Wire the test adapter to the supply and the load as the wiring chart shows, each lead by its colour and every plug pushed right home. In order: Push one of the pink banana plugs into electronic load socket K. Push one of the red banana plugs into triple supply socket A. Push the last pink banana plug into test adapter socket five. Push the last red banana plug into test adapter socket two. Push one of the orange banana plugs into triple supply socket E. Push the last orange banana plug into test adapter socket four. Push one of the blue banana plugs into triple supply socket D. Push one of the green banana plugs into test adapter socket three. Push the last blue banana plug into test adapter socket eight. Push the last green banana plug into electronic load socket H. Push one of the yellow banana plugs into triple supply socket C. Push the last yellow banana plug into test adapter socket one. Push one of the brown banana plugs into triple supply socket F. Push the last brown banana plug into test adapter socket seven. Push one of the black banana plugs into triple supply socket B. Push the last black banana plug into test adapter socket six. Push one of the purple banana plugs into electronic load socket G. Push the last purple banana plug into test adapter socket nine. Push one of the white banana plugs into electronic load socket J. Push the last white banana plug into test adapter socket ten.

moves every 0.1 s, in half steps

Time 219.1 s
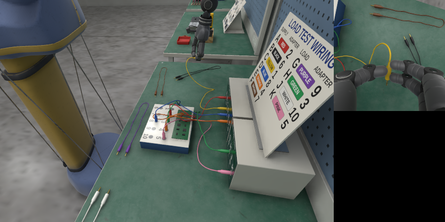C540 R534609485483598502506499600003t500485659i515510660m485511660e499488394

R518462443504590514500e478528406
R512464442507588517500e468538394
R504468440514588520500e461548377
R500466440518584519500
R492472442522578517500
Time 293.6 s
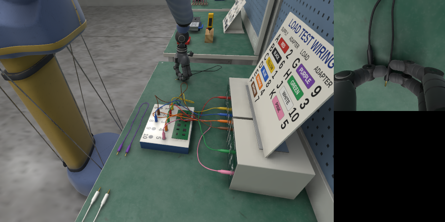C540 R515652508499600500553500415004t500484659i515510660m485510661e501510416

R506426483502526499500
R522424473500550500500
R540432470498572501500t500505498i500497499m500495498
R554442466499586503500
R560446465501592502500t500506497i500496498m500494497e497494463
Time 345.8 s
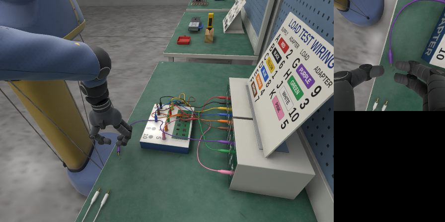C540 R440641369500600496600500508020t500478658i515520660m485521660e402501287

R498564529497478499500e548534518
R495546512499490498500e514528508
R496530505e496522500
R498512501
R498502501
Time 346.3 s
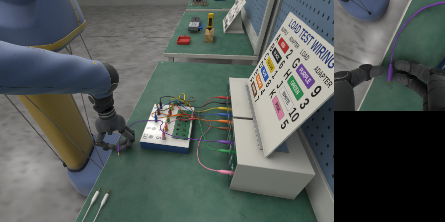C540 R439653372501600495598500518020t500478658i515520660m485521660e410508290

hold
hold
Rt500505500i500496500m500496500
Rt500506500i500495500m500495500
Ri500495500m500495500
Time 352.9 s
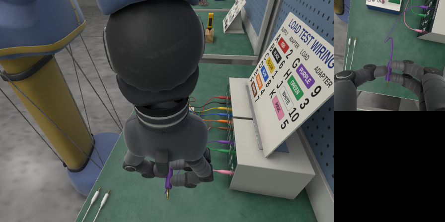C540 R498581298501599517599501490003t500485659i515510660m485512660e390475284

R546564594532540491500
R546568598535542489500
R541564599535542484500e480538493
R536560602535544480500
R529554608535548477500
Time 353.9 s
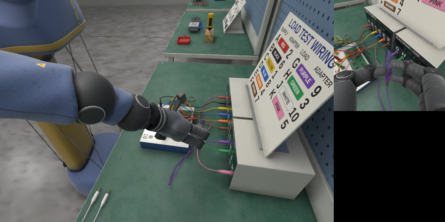C540 R516607353561566543558499419003t500486659i515510660m485512660e376493281

R485506578519538468500
R484506572517536469500e544514504
R475504564513530471500
R468500551511524475500
R461502544508522479500
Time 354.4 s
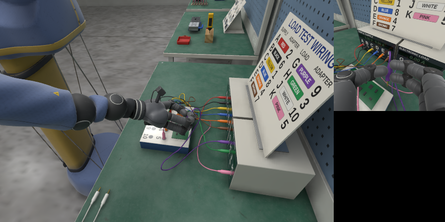C540 R512609369585544529533499405003t500486659i515510660m485512660e385498282

R460502542506522478500
R461502544506520478500
R453504539506518478500e576566527
R445502532505516481500e564572530
R438500529505516481500e556580532
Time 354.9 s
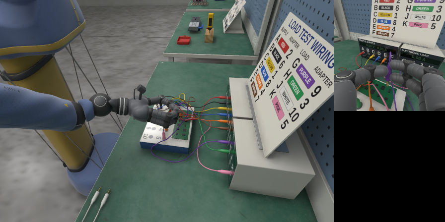C540 R501610379595528516517500401003t500486659i515510660m485512660e403511288

R438500529502516480500
R447500524502514483500e527588530
R463502517502510487500e497568515
R476500510502508492500e474554506
R478500510500506493500e463546501
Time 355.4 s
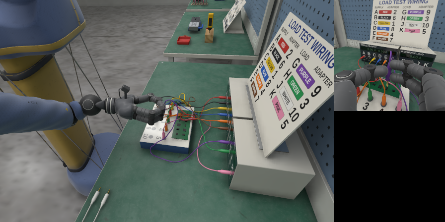C540 R490610383598516508508500400003t500486659i515510660m485512660e406530294

R478498510500504493500e455542498
R478498510500504493500e450540497
R478498510501504495500e449538500
R478498510501504495500e452536500
R480498509499504494500e453536502
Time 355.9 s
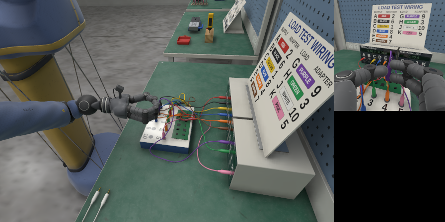C540 R485610386599511504504500400003t500485659i515510660m485512660e394542294

R480498509499504494500e453534502
R480498509500504493500e455532503
R480504509501504495500e453536507
R478520510500504493500e450546513
R476534510500504493500e452554521
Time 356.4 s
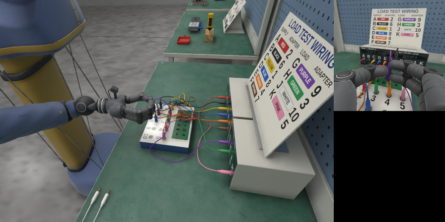C540 R480612388600506500500500400003t500485659i515510660m485512660e382553297

R477540509499504494500e453552523
R486544508e460542519
R495540503e469528514
R498522501
hold
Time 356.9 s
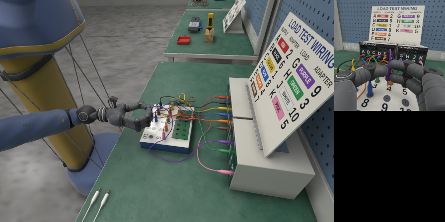C540 R478622388600503498499500400003t500485659i515510660m485512660e373564302

hold
R497518502499500498500e485512506
R497538502e471526514
R497540502498500497500e466530517
R498530501e469524514
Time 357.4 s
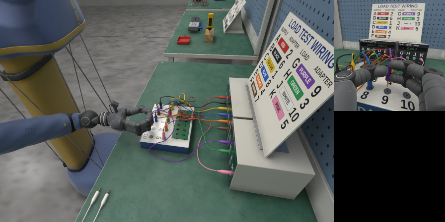C540 R477629388600502498499499400003t500485659i515510660m485512660e368569304

R501522502e474516511
R501514502e481510507
R498506501
R498500501
hold
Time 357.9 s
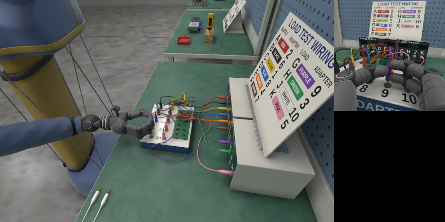C540 R478633388600502499499499400003t500485659i515510660m485512660e364572306

hold
Rt500512493m500488493
R498502504
R497508502e484506505
R498510501e476508507
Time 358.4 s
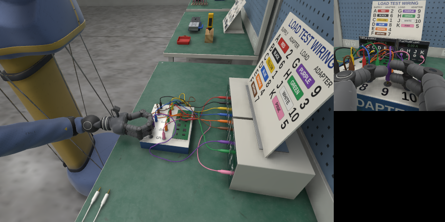C540 R478634388600502498498499400003t500485659i515510660m485512660e362572307

R497510502e478508506
R497510502e482508506
R499512503e482508506
R499514503e481508507
R497514502e481508507
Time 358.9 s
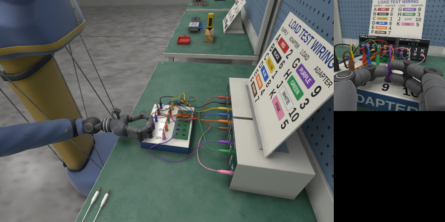C540 R478636388600501498498499400003t500486659i515510660m485512660e357575309

R497514502e481508507
R497516502e482508508
R498498501500500500500t500512492m500490494e499498498
hold
hold
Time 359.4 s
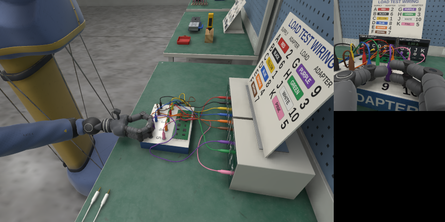C540 R478637388600501499499499400003t500485659i515510660m485512660e355576309

hold
R499498503500500500500
hold
Rt500512493m500490495
Rt500506497i500496498m500495498
Rt500499500i500501500m500500501
Rt500498500i500502500m500502500
Rt500497500i500503500m500503500
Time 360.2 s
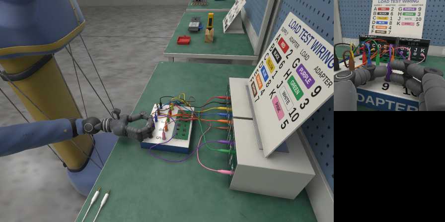C540 R478637388600502499499498400004t500484659i515510660m485512661e355575309

Rt500496500i500504500m500505500
Rt500495500i500508500m500507500
Rt500497500i500506500m500507500
hold
Rm500504500
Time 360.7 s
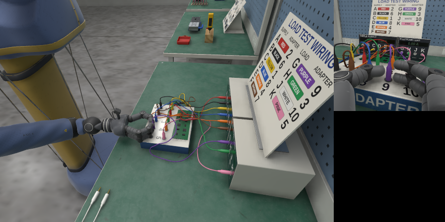C540 R478637388600502498498498400017t500479659i515518660m485519660e355576309

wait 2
Rm500501500
Rm500499500
hold
Rt500499500i500502500m500501500
R482496501e483496498
R460494503e468492498
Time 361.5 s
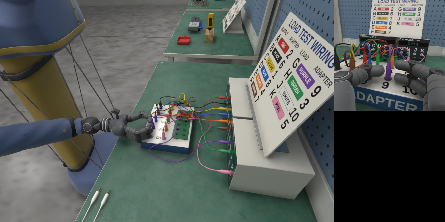C540 R475637388600502498498499400020t500479659i515520661m485521660e354575309

R453478502e471482489
R464458502
R482430501501500502500m500499500
R494400501502498503500
R502402496501490506500
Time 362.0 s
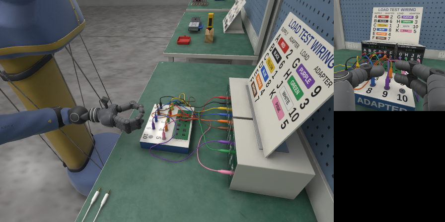C540 R469619388600505500500500400020t500478659i515520661m485521660e350566303

R507430491500480512500
R510450485499474514500
R509462483498472517500
R511474484496468521500
R512486481494466522500
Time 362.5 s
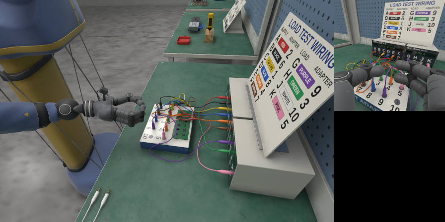C540 R472609385595521523524500403020t500478659i515520661m485521660e357531286

R511492480492466521500
R511492480493464523500
R513492479489460525500
R518492476484454528500
R521490472480450530500
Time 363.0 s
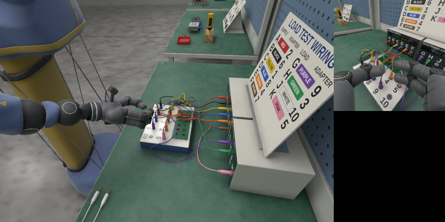C540 R476609380575543551557499418020t500478659i515520661m485521660e363495280

R520488470479450528500
R518490471477454525500
R518490476475456521500
R519490477477458520500
R520490479476460519500
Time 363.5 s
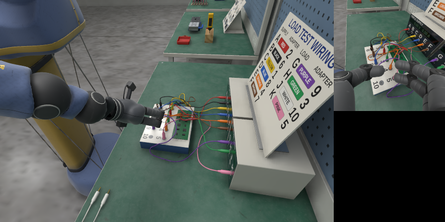C540 R480608373540566563585499447020t500478659i515520661m485521660e364485280

R518492480474460515500
R518492483475460512500
R519490484475460512500
R519490484472460512500
R517492485470460508500
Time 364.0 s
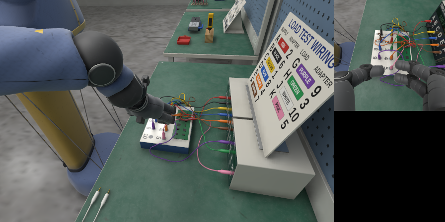C540 R484606367512582555598499481020t500478659i515520661m485521660e373508282

R517492485471458506500e590588526
R516492488470456504500e597576531
R515490489472460503500e589556529
R508494493480470502500e564522518
R501496495486478499500e542494508
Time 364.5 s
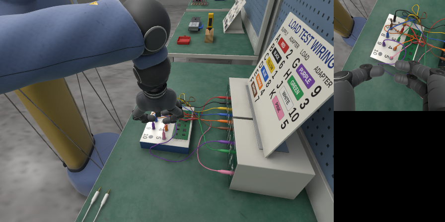C540 R487606363496592538599499514020t500478659i515520661m485521660e391522287

R499496494487480498500e537476504
R500496496487478498500e536468502
R501496495487480498500e533466501
R501496495489480497500e529468502
R499496494489480497500e527468503
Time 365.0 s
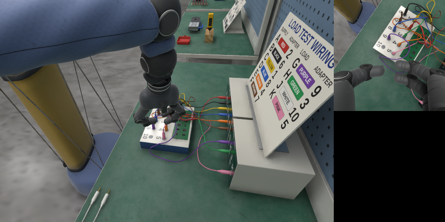C540 R487606361492596527594499533020t500478659i515520661m485521660e400514288

R495496491489476497500e524466502
R486498487488464495500e519464501
R478500483487454494500e513462499
R475500482487450494500e505464497
R464502477489438493500e491468493
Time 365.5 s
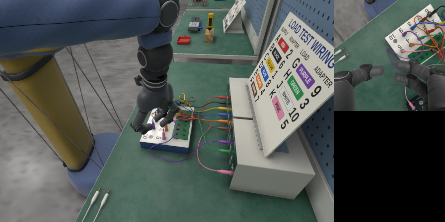C540 R483606355489599513574500567020t500478659i515520661m485521660e404504288

R442508472493422492500e473478490
R428512468494412494500e454486485
R422512467496410493500e444484484
R425512467498410492500
R425512467499408494500
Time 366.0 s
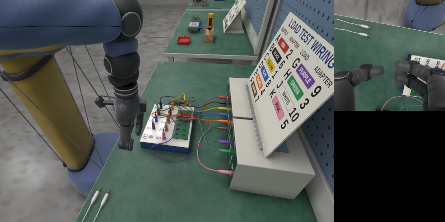C540 R464610346491600501500499600020t500478659i515520661m485521660e391499284

R425512467499412494500
R428512468501416495500
R431510469501418495500
R433510469501418495500
R434510471504420495500
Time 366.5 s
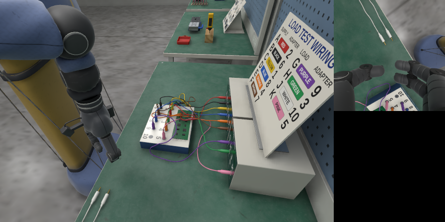C540 R445614336497600497429500570020t500478659i515520661m485521660e369494280

R434510471505424497500
R439510471505430497500
R452506477503444498500
R467502487503462498500e448486503
R484500496502480499500e469496502
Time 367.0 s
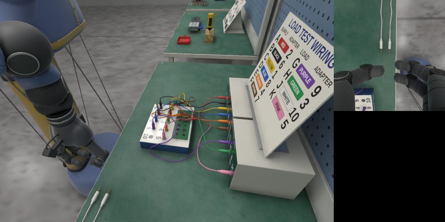C540 R433617330500600500403500526020t500478659i515520661m485521660e350487281

hold
hold
hold
R496516493501500497500
R493540483500500496500
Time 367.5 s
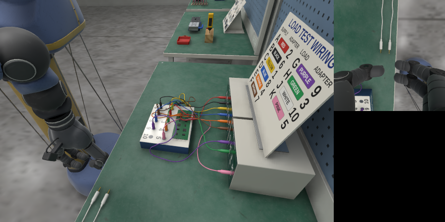C540 R432620329500600500403500524020t500478659i515520661m485521660e348487281

R488564472501500495500
R486582464504500491500
R484592461503500489500
R484592461503500489500
R489580474
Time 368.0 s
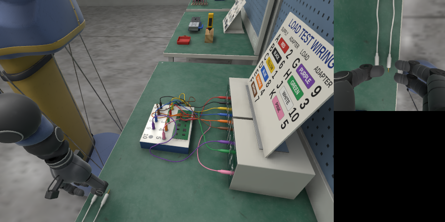C540 R429643319507600503403506524020t500478659i515520661m485521660e348487281

R495566487
R497546499500500496500
R498526504
R497510502
hold
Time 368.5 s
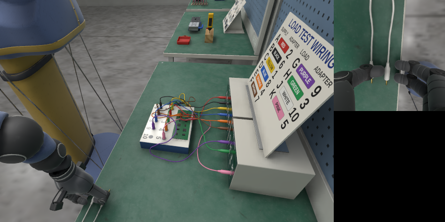C540 R429653318509600503403508524019t500479659i515520661m485521660e352489280

Rt500499500
hold
hold
hold
hold
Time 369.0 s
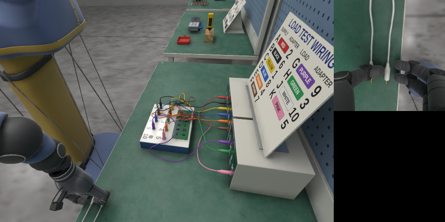C540 R429653318509600503403508524020t500478658i515520661m485521660e352489280

Rt500504501i500494500m500495500
hold
Rt500504500i500494499m500495500
Rt500503500i500494499m500495500
Rt500503500i500494499m500495500
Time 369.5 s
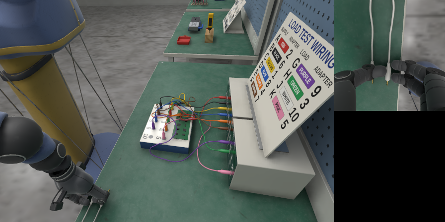C540 R429653318509600503403508524007t500483658i515512660m485514660e352489280

Rt500498501i500495500m500495500
Ri500495500m500495500
Rt500501500i500499500m500499500
Rt500504498i500499499m500500499
Rt500506498i500499499m500499499
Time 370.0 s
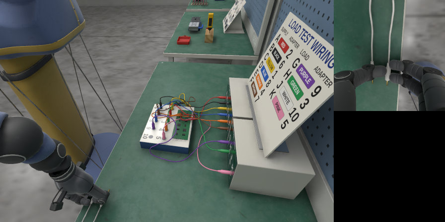C540 R429653318509600503403508524004t500483658i515508660m485511660e352489280

hold
Ri500498499m500497499
hold
Rt500505497i500497498m500496498
hold
R500488504
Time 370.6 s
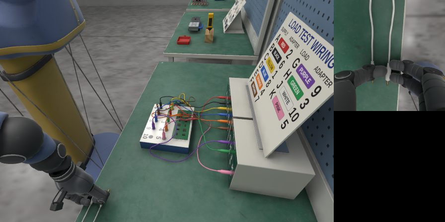C540 R429653318509600503403508524004t500484658i515509660m485511660e353489280

R503464510499500503500t500506497i500496498m500495498e487496501
R520442514499506503500e485498502
R545428513501516502500t500508496i500495497m500494497
R573430506501524502500
R599442500499534503500t500509496i500494497m500493497
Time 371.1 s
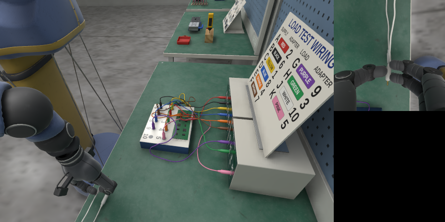C540 R441637320508600502408507537003t500484659i515509660m485512660e352489280

R615452495500542504500
R623454493502544503500t500509495i500493496m500492496
R622454491499544503500
R619452493498542501500t500510494i500492495m500491495
R619450493498542501500
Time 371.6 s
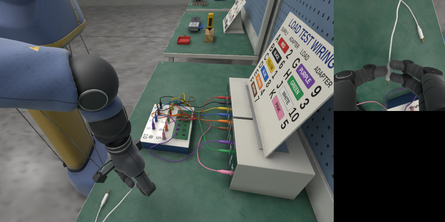C540 R474626317507600500430505571003t500485659i515509660m485512661e374496281

R619452493499544503500t500511493i500491495m500490495e598514512
R621452494499544503500
R629448494498546501500
R620456506498546501500t500512492i500490494m500489494
R611466528500550500500
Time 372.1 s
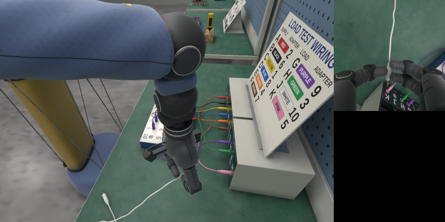C540 R507614317504600499466503594003t500485659i515509660m485512661e401500286

R598476556500552500500
R575492588498552501500
R555508609500550500500e594506542
R534526614500544500500e582502540
R522542596500534500500e565514536
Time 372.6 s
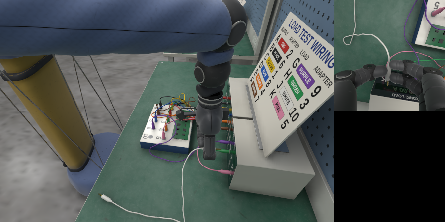C540 R524617341503600497510503599003t500485659i515509660m485512661e427502297

R512568567500522500500
R505582536502512499500
R500586516502506499500
R498576504
R498560501
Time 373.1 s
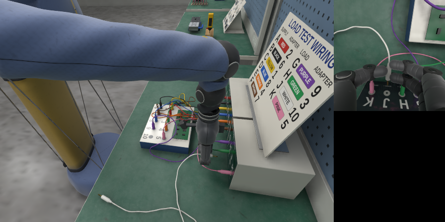C540 R525639348502600497519502598003t500485659i515509660m485512661e435512303

R498538501
R497516502
hold
hold
hold
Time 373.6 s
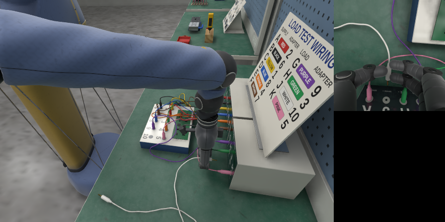C540 R525643348502600497519502598003t500485659i515509660m485512661e435515304

hold
R520492498499500498500
R543490494498500497500e526498517
R547492493e534498522
R538496494
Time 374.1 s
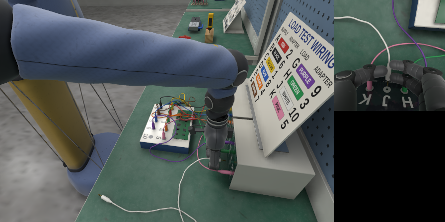C540 R534642347504600497519502598003t500485659i515509660m485512661e440514306

R525498495
R514498496
R507500500
hold
hold
hold
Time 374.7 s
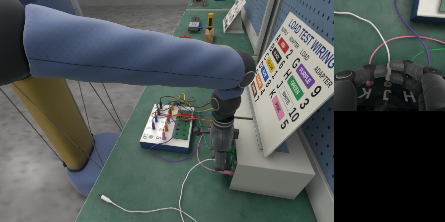C540 R537642346504600497519502598003t500485659i515509660m485512661e442514308

R501498502
R505498501
R510498501
R512498500
R512498500
